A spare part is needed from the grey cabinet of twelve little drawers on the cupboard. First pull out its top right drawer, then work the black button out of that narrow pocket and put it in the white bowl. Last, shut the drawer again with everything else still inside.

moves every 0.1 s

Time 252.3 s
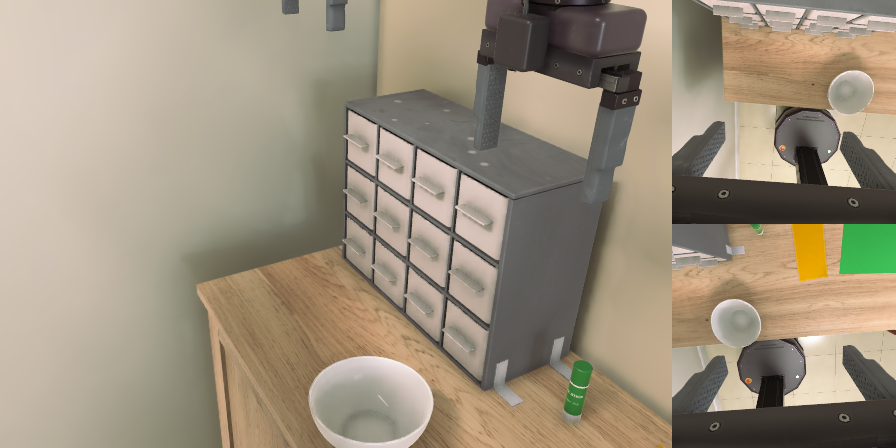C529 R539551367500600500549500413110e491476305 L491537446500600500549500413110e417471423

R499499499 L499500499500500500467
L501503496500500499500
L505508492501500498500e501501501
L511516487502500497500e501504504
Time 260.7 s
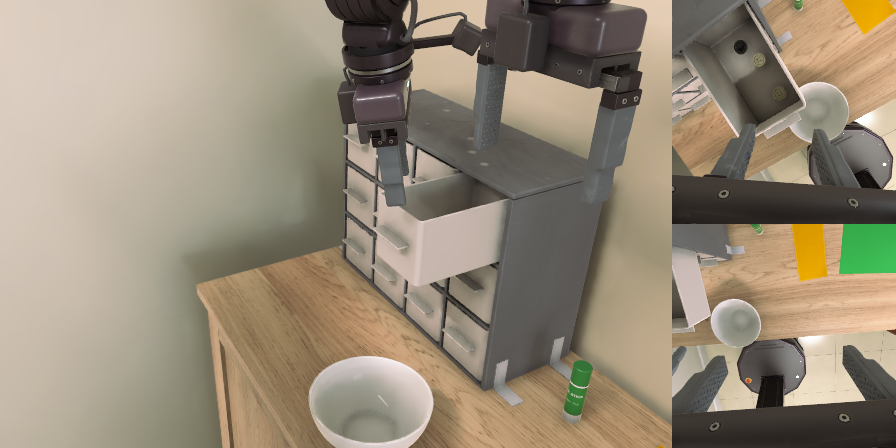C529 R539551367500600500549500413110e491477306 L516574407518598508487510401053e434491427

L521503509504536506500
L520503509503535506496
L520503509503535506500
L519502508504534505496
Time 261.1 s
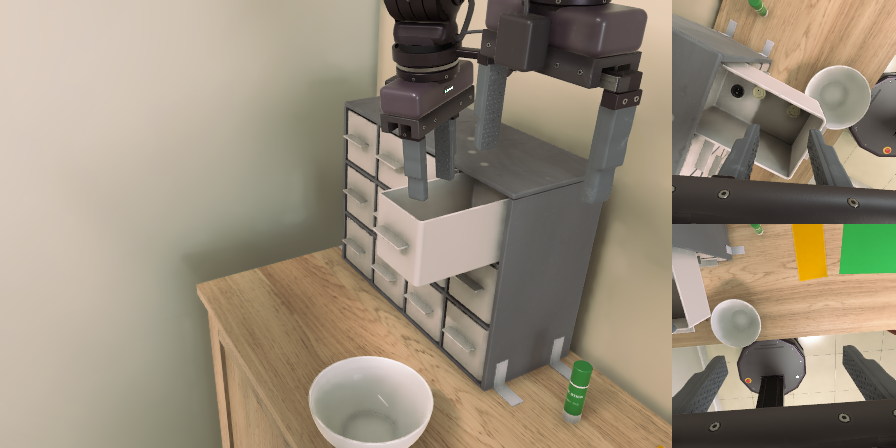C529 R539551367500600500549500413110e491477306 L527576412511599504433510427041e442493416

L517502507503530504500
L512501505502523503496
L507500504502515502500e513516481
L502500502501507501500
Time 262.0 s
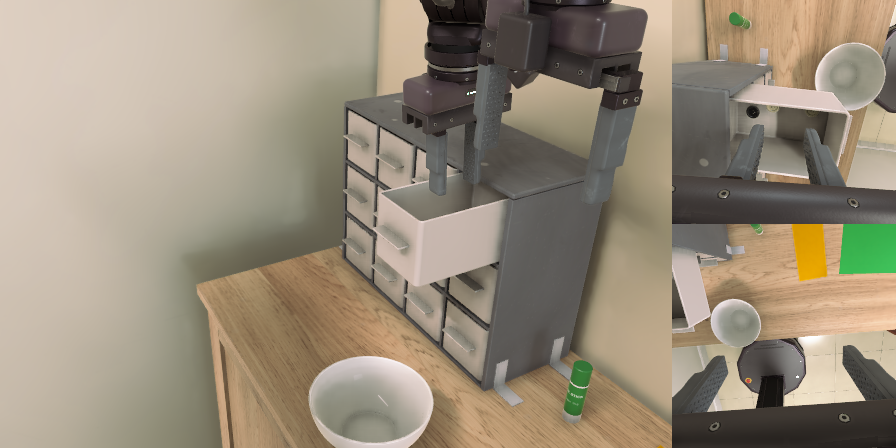C529 R539551367500600500549500413110e491476305 L533576414507600504413508451037e449498405

L496500501
hold
hold
hold
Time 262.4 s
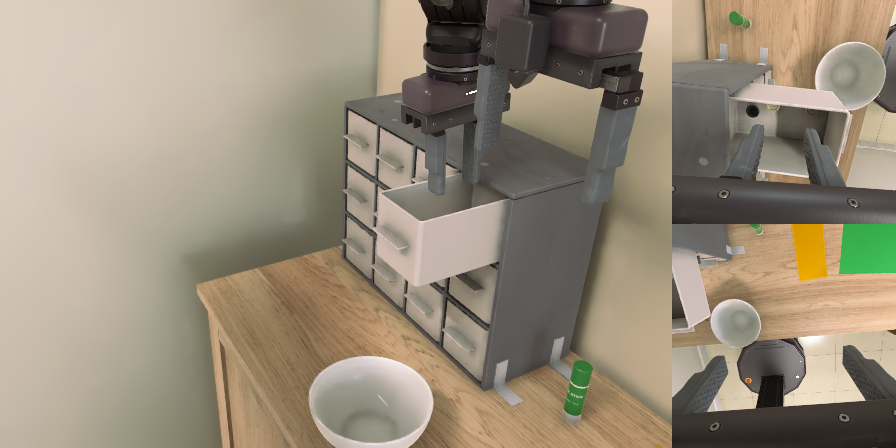C529 R539551367500600500549500413110e491476305 L532576414507600504413509451037e449498406

L497507502501500497496
L498515506503500495500
L500525511505500492500e496513524
L503532513506500489496
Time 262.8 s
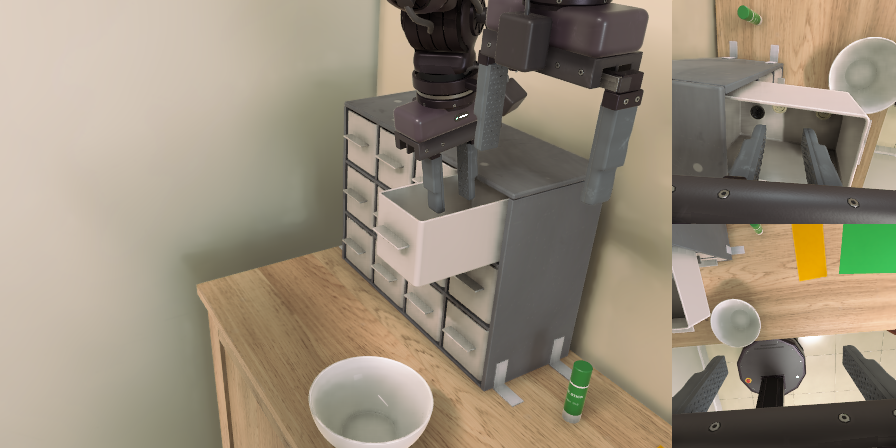C529 R539551366500600500549500413110e491476305 L533585417517598510414519452030e447499413

L507531514505500490500
L511526512504500492496
L513521510503500494500
L514517508502500496496e509525495
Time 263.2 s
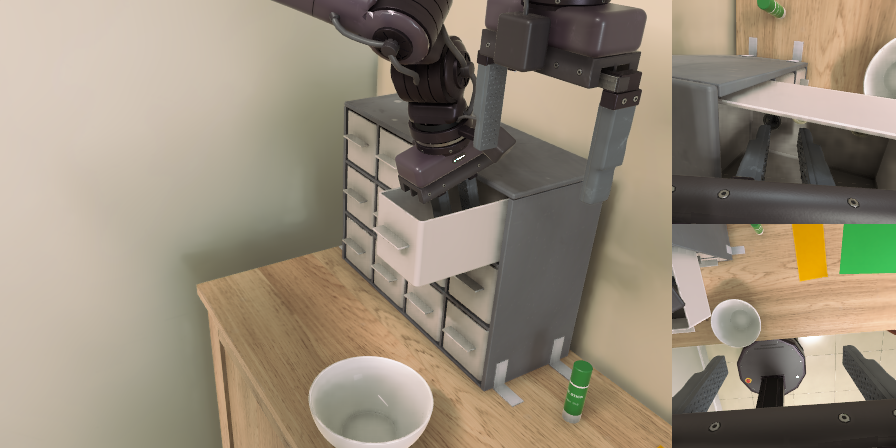C529 R539551367500600500549500413110e491476305 L538596423527595515417531453022e447506419

L513512507
L509509506500500500496
L506505504
L502505502500500499496
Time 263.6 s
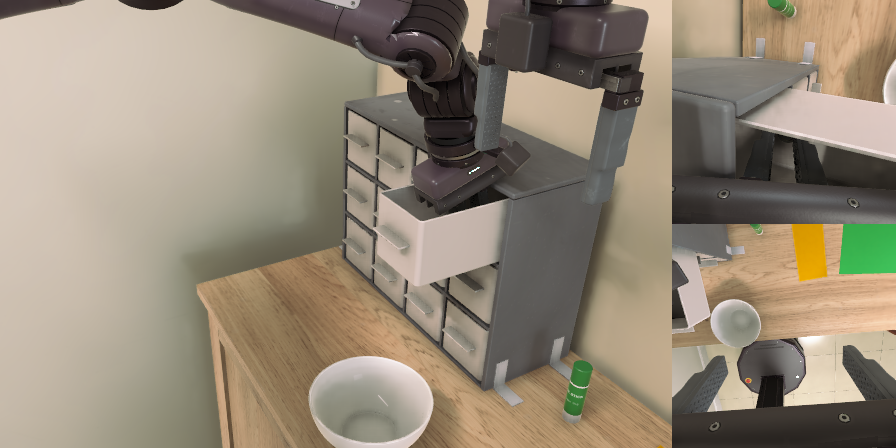C529 R539551367500600500549500413110e491476305 L543600425527595515417531453013e450513415

hold
L496502500500500500496
L497502500
L497502500500500500497
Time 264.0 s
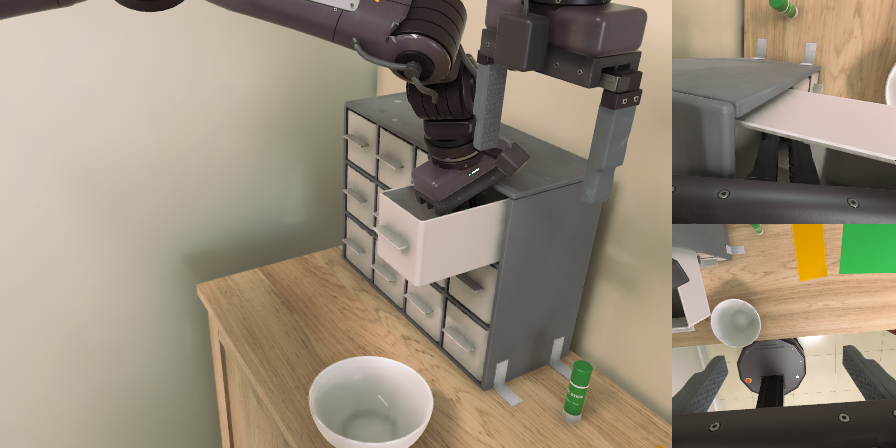C529 R539551367500600500549500413110e491476305 L543600425528595515418532453002e450514415

hold
L497500500500500501497
hold
L498500500500500500500
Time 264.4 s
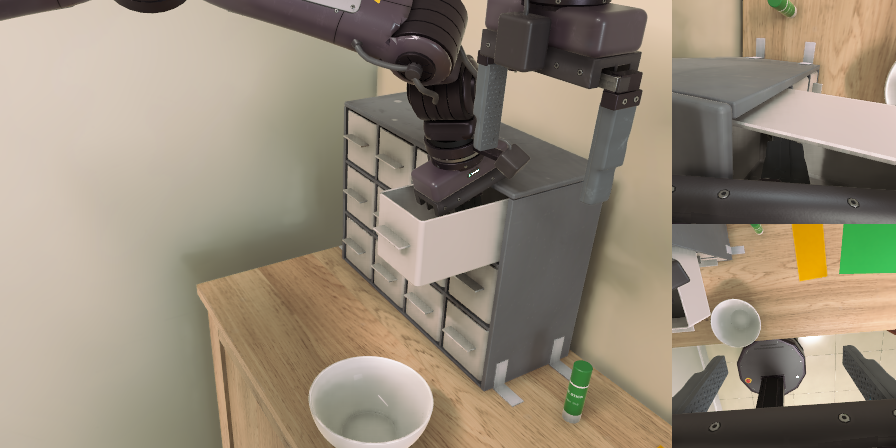C529 R539551367500600500549500413110e491476306 L543601425527595515417532453000e450514415

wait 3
L497501500
hold
hold
L494502500499500502500
L490502500498500503500
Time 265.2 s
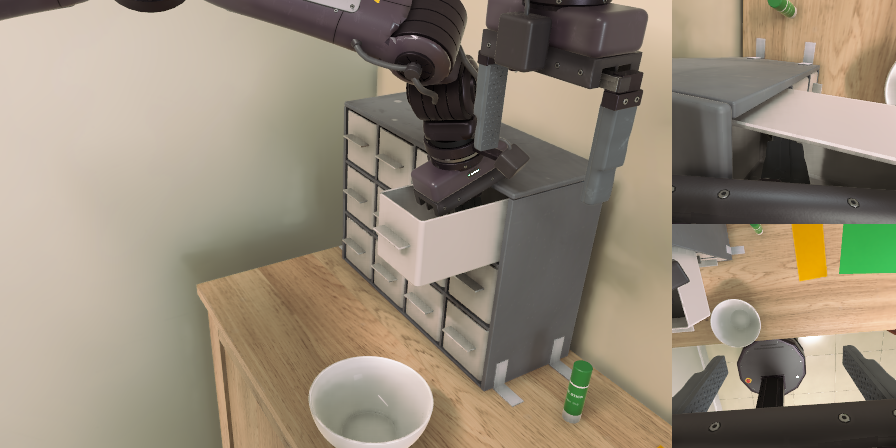C529 R539551367500600500549500413110e491476305 L543601425527595515417531453000e450514415

L487501501498500504500
L487501501498500504500
L486500499497500505500
L484500496496500506500
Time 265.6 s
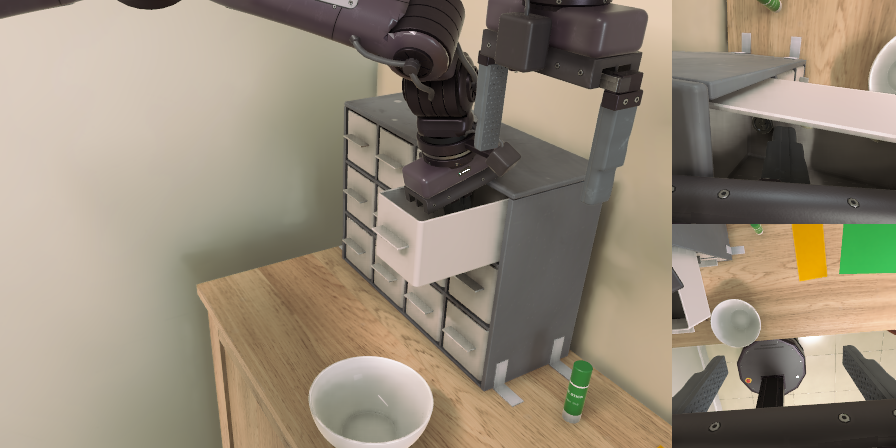C529 R539551367500600500549500413110e491476305 L538601425521597512415524453000e450513416

L484500495497500506500
L485500494497500505500
L486500494498500505500
L487500495498500504500
